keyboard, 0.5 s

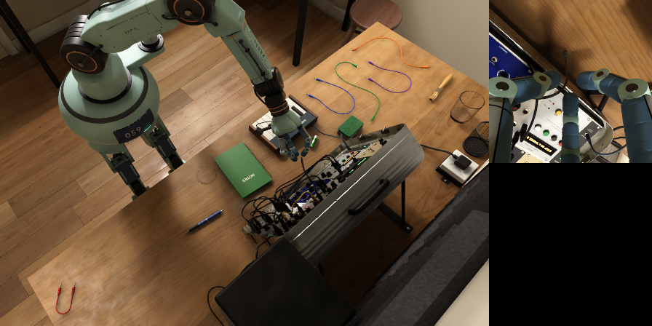R 144 1018 615, 38 74 -55, 63 24 74, 19, tips 0 -19 145, 14 8 145, -14 8 145. Base. Camera 1099, -2 87 50, 100 3 0

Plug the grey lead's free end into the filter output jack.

> d15 f28 s24 k13 q9 j7 z7
